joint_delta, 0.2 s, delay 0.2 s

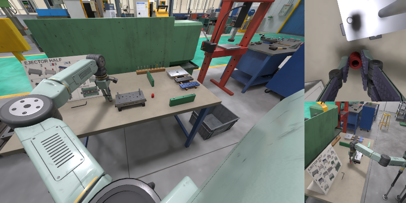R joints -25 106 95 69 73 91 76, 838 -113 54, 0 0 -100, -86 51 0, 20. Torso joints 618. Base. Camera 225 -48 504, 61 -42 -67, -57 -82 0

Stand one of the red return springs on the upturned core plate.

R504562456479458569499494
